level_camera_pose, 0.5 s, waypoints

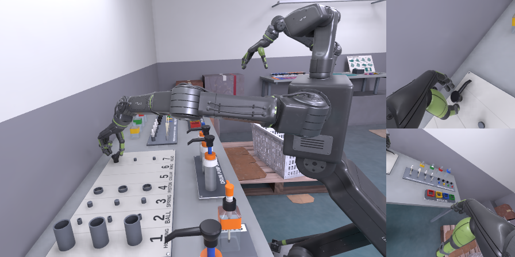R 317 79 1225, 0 100 0, -87 0 49, 96, tips 15 -12 123, 21 106 124, 4 106 125, -13 107 122, -28 104 102. L -334 368 849, 1 100 -1, 96 -1 -27, 39, tips 15 -20 125, 24 -74 125, 7 -74 126, -10 -40 66, -22 -39 59. Base. Camera 413, -1 31 95, 100 4 0
R579520556500600500413500549096t500500500i500500500m500500500r500500500l500500500 L417592462501600499596499473039t500500500i500500500m500500500r500500500l500500500 B500500500

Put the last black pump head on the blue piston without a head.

L417598462501600499596499473039
